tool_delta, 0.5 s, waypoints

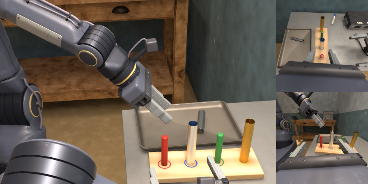R 77 526 547, -15 7 99, 98 -10 16, 110. L 51 487 698, 66 75 -1, -2 0 -100, 45. Camera 671, -1 53 85, 100 3 0

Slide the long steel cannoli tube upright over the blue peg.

R500500500500500500500 L502500495501500500500
